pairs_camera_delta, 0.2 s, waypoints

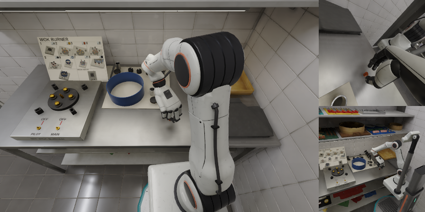R 64 46 783, 0 61 79, 58 65 -50, 34, tips 21 39 177, 33 94 178, 9 94 178, -14 57 93, -31 56 84. Base. Camera 711, 0 -61 -80

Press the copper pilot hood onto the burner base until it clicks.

position x=+0 y=+1 z=+1 grip=+1 thumb thumb_x=+0 thumb_y=+0 thumb_z=+0 index index_x=+0 index_y=+0 index_z=+0 middle middle_x=+0 middle_y=+0 middle_z=+0 ring ring_x=+0 ring_y=+0 ring_z=+0 little little_x=+0 little_y=+0 little_z=-1 | base forward=+0 left=+0 turn_left=+0.0
